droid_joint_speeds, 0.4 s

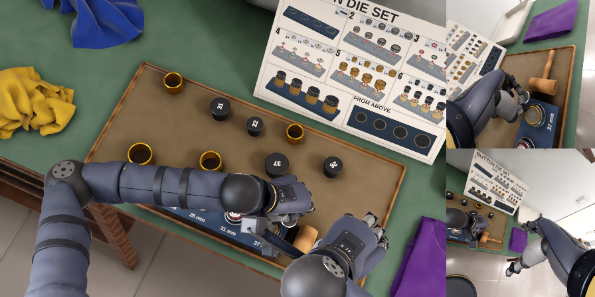R joints 128 19 -80 103 -87 100 -96, 433 5 396, 0 0 -100, 100 0 0, 96, tips 15 -12 123, 21 106 124, 4 106 125, -13 107 122, -28 104 102. L joints 60 46 -64 112 53 -68 31, 541 133 62, 1 0 -100, -86 50 0, 0, tips 18 -36 107, 19 -52 108, 7 -45 65, -10 -42 58, -22 -41 52. Torso joints 620. Camera 147 -38 1321, 31 27 -91, 65 -76 0

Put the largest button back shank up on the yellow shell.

[0.00, 0.00, 0.00, 0.00, 0.00, 0.00, 0.00, 0.00, 0.000, 0.000, 0.000, 0.000, 0.000, 0.000, 0.000, 0.000, 0.000, 0.000, 0.000, 0.000, 0.000, 0.000, 0.000, -0.13, 0.25, 0.03, 0.26, -0.02, 0.06, 0.05, 1.00, 0.000, 0.000, 0.000, 0.000, 0.000, 0.000, 0.000, 0.000, 0.000, 0.000, 0.000, 0.000, 0.000, 0.000, 0.000, 0.000]
